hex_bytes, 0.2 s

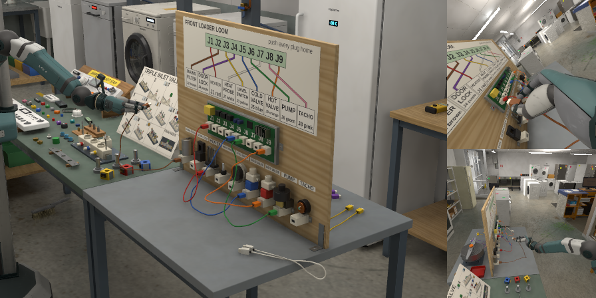R -302 674 2404, 94 17 31, 30 6 -95, 5, tips 16 33 124, 16 61 125, 7 45 62. Base. Camera 995, 0 33 94, 100 1 0

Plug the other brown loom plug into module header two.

800800800800800800FFF800800800800800800800800800AD2807843
